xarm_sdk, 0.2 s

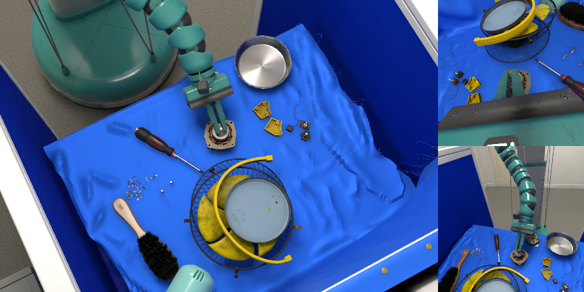R 714 96 89, 82 -5 -57, -7 -100 0, 7. Camera 1124 -160 1638, -23 14 -96, 46 89 2
arm.set_servo_cartesian([714.4, 96.2, 88.7, -179.5, -55.1, -4.4])
arm.set_gripper_position(54)

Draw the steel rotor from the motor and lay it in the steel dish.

arm.set_servo_cartesian([714.7, 97.2, 116.8, -179.6, -55.2, -4.3])
arm.set_gripper_position(2)
